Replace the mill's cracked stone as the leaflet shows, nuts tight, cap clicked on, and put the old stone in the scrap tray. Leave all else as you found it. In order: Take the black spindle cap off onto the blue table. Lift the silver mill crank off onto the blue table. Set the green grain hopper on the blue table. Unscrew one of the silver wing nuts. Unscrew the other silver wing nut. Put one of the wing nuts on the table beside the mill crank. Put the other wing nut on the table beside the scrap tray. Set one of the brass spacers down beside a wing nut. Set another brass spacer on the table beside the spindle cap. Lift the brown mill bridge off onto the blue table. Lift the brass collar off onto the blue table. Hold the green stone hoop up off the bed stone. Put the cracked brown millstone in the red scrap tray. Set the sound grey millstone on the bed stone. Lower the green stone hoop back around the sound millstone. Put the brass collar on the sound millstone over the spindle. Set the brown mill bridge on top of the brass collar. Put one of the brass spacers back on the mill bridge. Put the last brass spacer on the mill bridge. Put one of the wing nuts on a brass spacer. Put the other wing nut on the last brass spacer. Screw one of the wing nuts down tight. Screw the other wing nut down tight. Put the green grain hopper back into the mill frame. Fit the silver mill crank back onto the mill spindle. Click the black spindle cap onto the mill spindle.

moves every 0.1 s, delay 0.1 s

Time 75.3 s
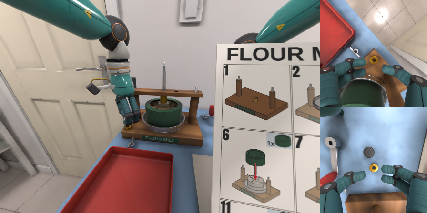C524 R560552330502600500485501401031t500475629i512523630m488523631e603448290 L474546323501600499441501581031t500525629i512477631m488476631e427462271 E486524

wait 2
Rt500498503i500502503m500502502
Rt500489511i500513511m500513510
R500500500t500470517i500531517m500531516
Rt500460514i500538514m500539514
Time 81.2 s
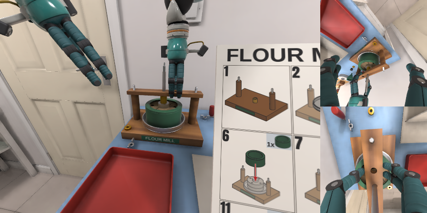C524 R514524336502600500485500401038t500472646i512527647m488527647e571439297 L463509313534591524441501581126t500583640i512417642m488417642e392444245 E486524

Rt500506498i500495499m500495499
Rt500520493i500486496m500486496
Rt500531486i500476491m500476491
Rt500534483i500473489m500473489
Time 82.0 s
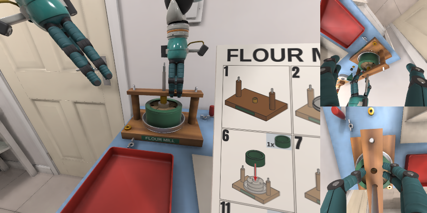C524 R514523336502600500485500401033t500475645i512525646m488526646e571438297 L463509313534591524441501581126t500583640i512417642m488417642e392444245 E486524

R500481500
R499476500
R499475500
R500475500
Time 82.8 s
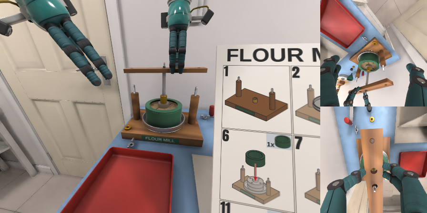C524 R514503335502600500485500401033t500475645i512525646m488526646e572430293 L463509313534591524441501581126t500583640i512417642m488417642e392444245 E486524

R500480500
R500485500
R500491500
R500496500
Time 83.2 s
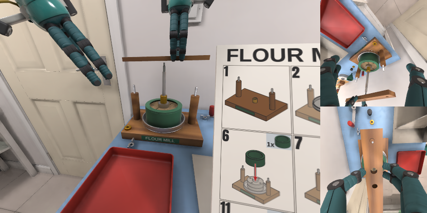C524 R514496335502600500485500401033t500475645i512525646m488526646e572428292 L463509313534591524441501581126t500583640i512417642m488417642e392444245 E486524

hold
hold
hold
R500493499500499501500
R502487497500498501500
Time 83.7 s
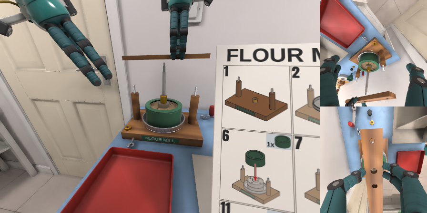C524 R514496335502600500485500401033t500475645i512525646m488526646e573428292 L463509313534591524441501581126t500583640i512417642m488417642e392444245 E486524

R509486492500498500500
R516491486500497500500
R525500481500496500500e528492489
R533511477499495500500
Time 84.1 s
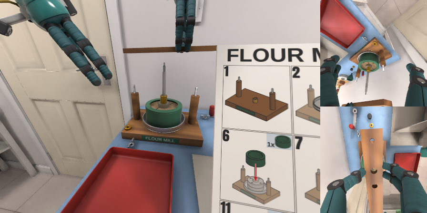C524 R518491331501600500489500401033t500475645i512525646m488526646e581424288 L463509313534591524441501581126t500583640i512417642m488417642e392444245 E486524

R538522477499495500500
R539526479499494501500
R539530483499494500500
R539532486500494500500
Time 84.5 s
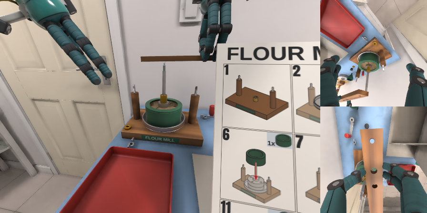C524 R535500322501600500498500400033t500475645i512525646m488526646e598427283 L463508313534591524441501581126t500583640i512417642m488417642e392444245 E486524

R539534489500494500500
R539535492499494500500
R538536494499495500500e525513488
R538536496500495501500
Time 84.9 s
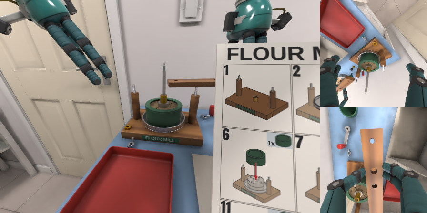C524 R552515318502600500506499400033t500475645i512525646m488526646e611434278 L463508313534591524441501581126t500583640i512417642m488417642e392444245 E486524

R538536499500494501500
R538538501499494500500
R536538503500494500500
R535538505500494500500
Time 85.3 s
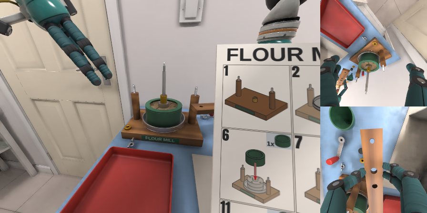C524 R568531318501600499515499401033t500475645i512525646m488526646e619441274 L463509313534591524441501581126t500583640i512417642m488417642e392444245 E486524

R533539506500495500500
R527538507500495500500
R518534505501496500500
R508528503501497500500
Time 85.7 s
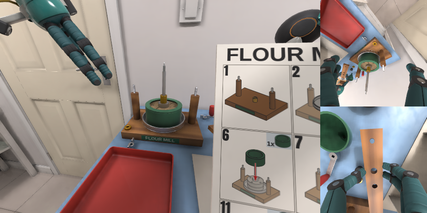C524 R581548321501600499522499403033t500475645i512525646m488526646e621448275 L463508313534591524441501581126t500583640i512417642m488417642e392444245 E486524

R503520501
R501514500
R500509500
R500506500
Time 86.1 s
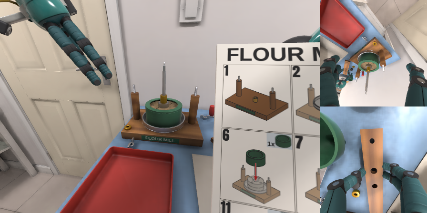C524 R582556321501600500524499403033t500475645i512525646m488526646e619451278 L463508313534591524441501581126t500583640i512417642m488417642e392444245 E486524

hold
Rt500532485i500472489m500471489
hold
hold
R500499500t500517495i500485496m500485496
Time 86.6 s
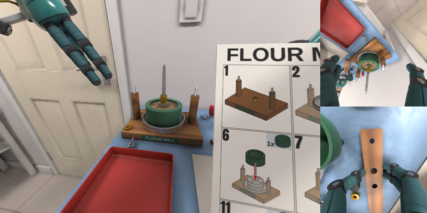C524 R582557321501600499524499403033t500475645i512525646m488525646e619451278 L463509313534591524441501581126t500583640i512417642m488417642e392444245 E486524

R501498501t500501500i500500501m500499500
R501498501t500499500i500501500m500501500
Rt500498500i500503500m500503500
Rt500497499i500503499m500503499
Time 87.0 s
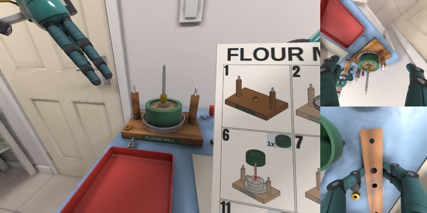C524 R582557321501600500524499403038t500472645i512528647m488528647e619451278 L463508313534591524441501581126t500583640i512417642m488417642e392444245 E486524

R500498500t500494500i500506500m500506500
R500493500t500494500
R499486500500501501500i500504500
R495477498499503502500
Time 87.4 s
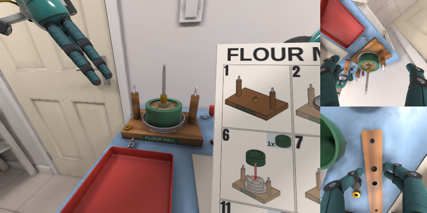C524 R582554321500600500523500403049t500466645i512533647m488533647e620450276 L463508313534591524441501581126t500583640i512417642m488417642e392444245 E486524

R489469497499506502500
R481462495500508503500
R473459494500510505500t500504501i500496500m500496500
R468458495499511505500t500508499i500494499m500493499
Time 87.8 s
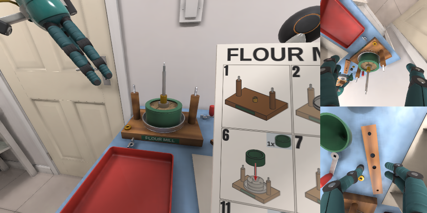C524 R574538319495600500512500401049t500466645i512533647m488533647e623445271 L463508313534591524441501581126t500583640i512417642m488417642e392444245 E486524

R467459496499511505500t500502500i500497500m500497500
R466460497499511505500t500510498i500492499m500492499
R465460499500511505500t500499500i500500501m500501500
R464460501500511505500m500501500
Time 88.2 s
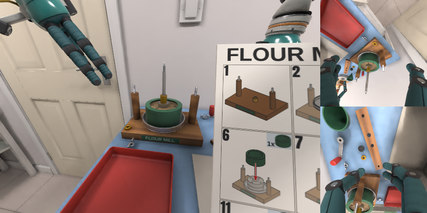C524 R560520318488599501496500400035t500474644i512527646m488526646e621441271 L463508313534591524441501581126t500583640i512417642m488417642e392444245 E486524

R464462502500510505500t500495501e487484506
R463462503501510505500i500501500
R463463505501511505500
R462464507501511505500
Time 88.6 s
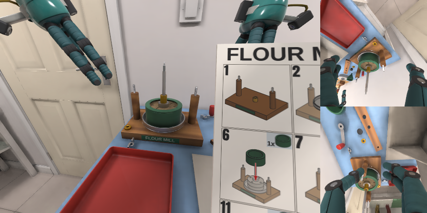C524 R544504319481598504480500402042t500470645i512529647m488529646e615434274 L463508313534591524441501581126t500583640i512417642m488417642e392444245 E486524

R461466510501511505500
R460468512502511505500
R459471515502511505500
R458478518502510505500e469485512
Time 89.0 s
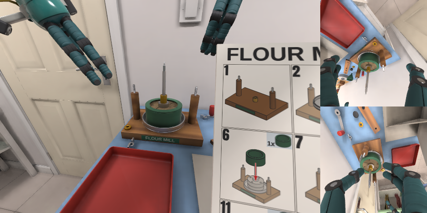C524 R526490324475596510464501407042t500470645i512529647m488529646e604428279 L463508313534591524441501581126t500583640i512417642m488417642e392444245 E486524

R458486520502510505500
R463499521503510505500
R470513520503509504500
R478529517503509504500
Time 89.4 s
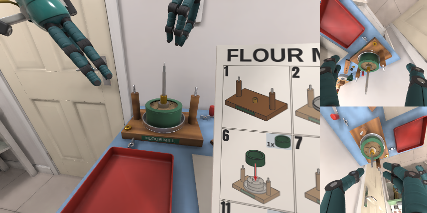C524 R510489333471594517451501413042t500470645i512529647m488529646e591426285 L463509313534591524441501581126t500583640i512417642m488417642e393444245 E486524

R484541512503509504500
R491547507503510504500
R496547503503509504500
R500542501502506503500
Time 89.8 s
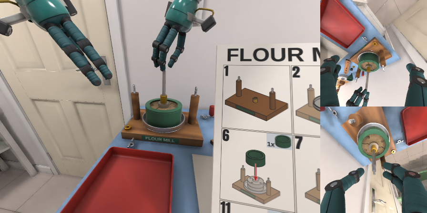C524 R505508337469592525439501420042t500470645i512529647m488529646e587431290 L463509313534591524441501581126t500583640i512417642m488417642e392444245 E486524

R501535500e495508506
R501526500
R500518499
R500511500
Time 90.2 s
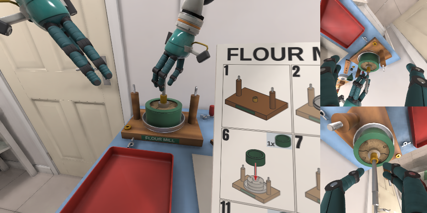C524 R505519337468591526438501422042t500470645i512529647m488529646e585434292 L463508313534591524441501581126t500583640i512417642m488417642e392444245 E486524

R500507500
hold
hold
hold
R500504501
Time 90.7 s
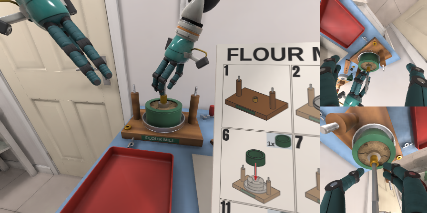C524 R505521337468591526438501422042t500470645i512529647m488529646e584435293 L463508313534591524441501581126t500583640i512417642m488417642e392444245 E486524

R501509502
R501514501
R500515500
R500513500
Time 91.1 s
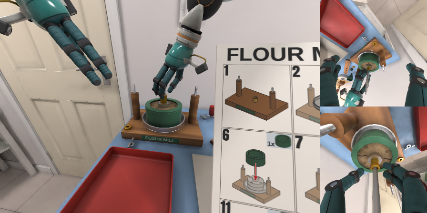C524 R505526337469591526438501422042t500470645i512529647m488529646e583437294 L463508313534591524441501581126t500583640i512417642m488417642e392444245 E486524

R500510500t500504500i500495500m500496500
R500508500t500505500m500495500
R500505500i500494500
R500502501t500505500i500494500m500495500
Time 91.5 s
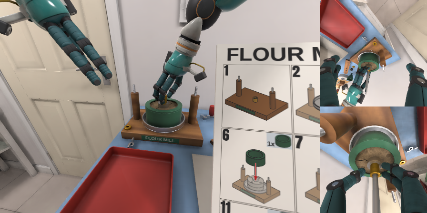C524 R505530338469591526438501422033t500474645i512524647m488525646e583439295 L463508313534591524441501581126t500583640i512417642m488417642e392444245 E486524

Rt500505500i500494500m500495500
Rt500505500i500494500
Rt500505500i500499499m500495500
Rt500505500i500500499m500496500
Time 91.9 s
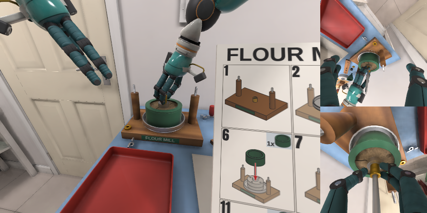C524 R505530338468591526438501422024t500480645i512521647m488520646e583439295 L463508313534591524441501581126t500583640i512417642m488417642e392444245 E486524

Rt500505500m500495500
Rt500505500m500499500
Rt500501500i500499500
Rt500504498i500495499m500495498
Rt500509496i500492498m500490497
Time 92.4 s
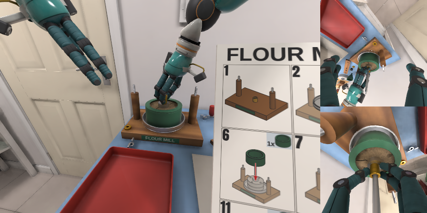C524 R505530338469591526438501422020t500483646i512521646m488519647e583439295 L463508313534591524441501581126t500583640i512417642m488417642e392444245 E486524

R500495500t500512495i500490497m500488496
R500489500
R500479500t500511496m500488496
R500473500t500507497i500497499m500491497
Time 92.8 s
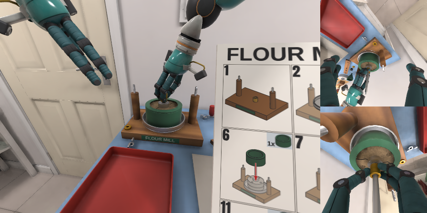C524 R505527338469591526438501422015t500485645i512517645m488518647e584437294 L463508313534591524441501581126t500583640i512417642m488417642e392444245 E486524

R500470500t500508497i500496499m500490497
R499470500t500509496i500495499m500489496
R499470500t500511496m500488496e502487493
R500470500i500494498e503486492
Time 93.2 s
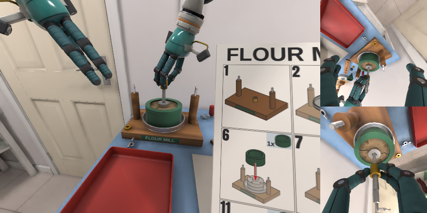C524 R505514338468591526438501422015t500485645i512517646m488518647e586432291 L463508313534591524441501581126t500583640i512417642m488417642e392444245 E486524

R500470500
R500470500
R499472500
R499476500
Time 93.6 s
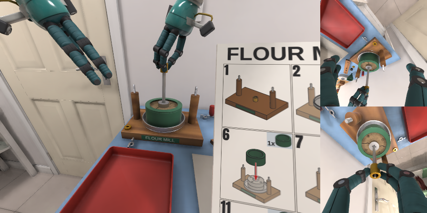C524 R505501337468591526438501422015t500485645i512517646m488518646e588428288 L463508313534591524441501581126t500583640i512417642m488417642e392444245 E486524

R500483500
R500490500
R500495500
R500498500
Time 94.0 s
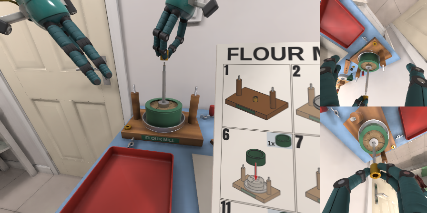C524 R505494337468591526438501422015t500485645i512517646m488518646e588426287 L463508313534591524441501581126t500583640i512417642m488417642e392444245 E486524

hold
hold
R502493500
R507487500
R519485500
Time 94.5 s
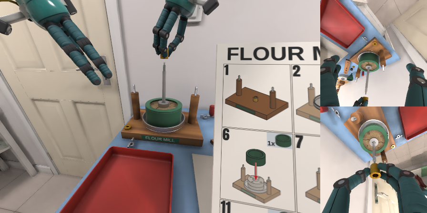C524 R506492337468591526438501422015t500485645i512517646m488518646e589425286 L463508313534591524441501581126t500583640i512417642m488417642e392444245 E486524

R533490500499500499500
R545500500
R550512500499500499500
R550523500e535513484
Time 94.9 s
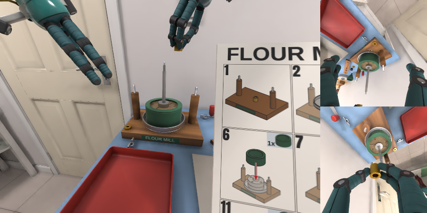C524 R521490337469592525438501422015t500485645i512517646m488518646e603428280 L463508313534591524441501581126t500583640i512417642m488417642e392444245 E486524

R546530500499500499500e529513486
R540537499
R534545499498500499500
R528547501
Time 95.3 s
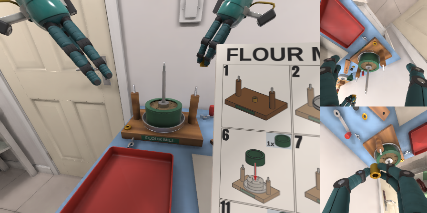C524 R540505337470592524438500422015t500485645i512517646m488518646e614435276 L463509313534591524441501581126t500583640i512417642m488417642e392444245 E486524

R523551500
R517553499499500500500
R513554500e497515510
R509556500499501499500
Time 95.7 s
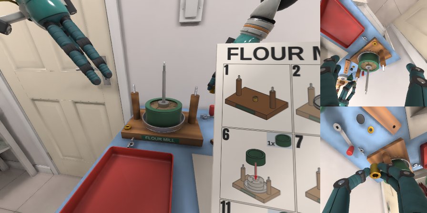C524 R549527337470593522438499422015t500485645i512517646m488518646e616443278 L463508313534591524441501581126t500583640i512417642m488417642e392444245 E486524

R505554500
R503547499
R501537500500500500500
R501526500
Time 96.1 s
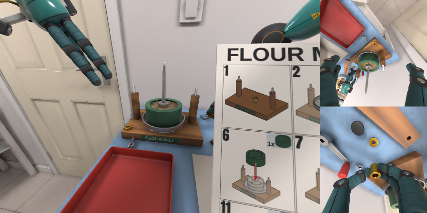C524 R551549338472593522437499422015t500485645i512517646m488518646e612450284 L463509313534591524441501581126t500583640i512417642m488417642e392444245 E486524

R501518500
R500510499
R500506499
R500502500m500487496
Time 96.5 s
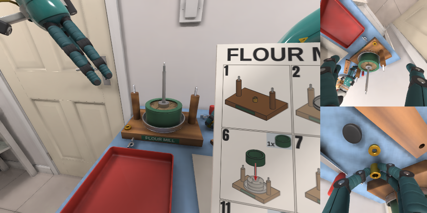C524 R551556338472593522437499422015t500485645i512517646m488518646e610453286 L463508313534591524441501581126t500583640i512417642m488417642e392444245 E486524

hold
hold
R501500501t500505498i500497499m500493498 L506501503
R501499501t500501500i500500501m500500499 L513502507501500499500
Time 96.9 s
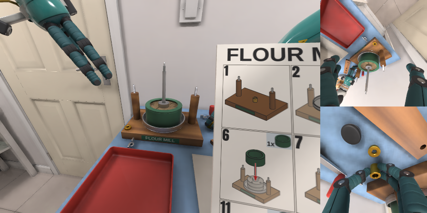C524 R551556338472593522437499422015t500485645i512517646m488518647e610453286 L464509314534591524441501581126t500583640i512417642m488417642e393444246 E486524

R501498501t500499500i500502500m500502500 L524503513501499499500
Rt500497500i500503500m500503500 L533504518501498498500
Rt500496500i500504500m500503500 L540506522501498498500e531501526
R500499500t500491500i500507500m500506500 L542509523502498498500
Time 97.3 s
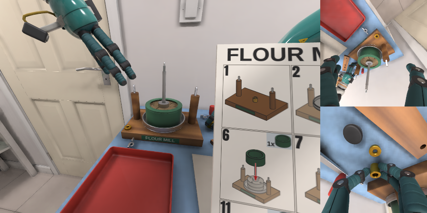C524 R552556338472593522437499422021t500482645i512520646m488521647e611453286 L477511321536590526439501580126t500583640i512417642m488417642e402445255 E486524

R500493500i500505500m500504500 L543512524502498498500
R500485500e502491496 L542516523502497498500
R500479500500498500500e505489493 L540521522502497498500
R500476499500495500500i500501501e506490492 L536527519502498499500
